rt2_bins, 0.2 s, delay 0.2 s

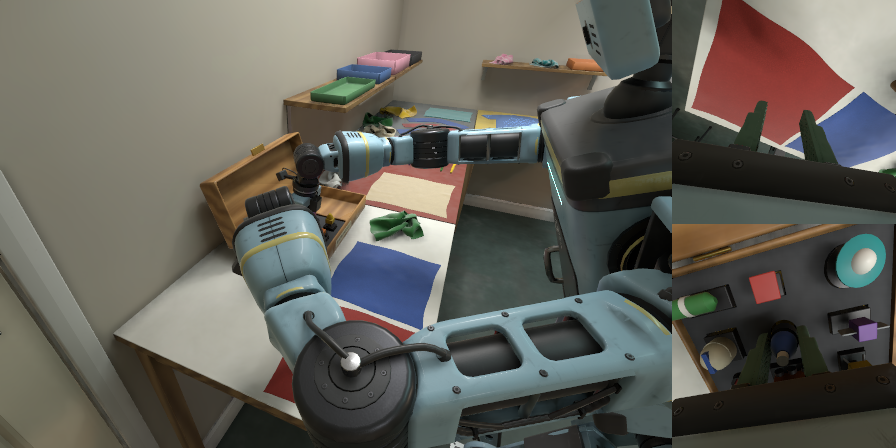R 682 -111 851, 13 1 -99, -1 -100 -1, 31. L 506 183 904, -24 -9 -96, 36 -93 0, 39. Base. Camera 306 574 1374, 31 -78 -55, -92 -38 3

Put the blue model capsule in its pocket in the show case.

0 128 128 124 128 128 128 195 128 128 128 128 128 128 165 128 128 128
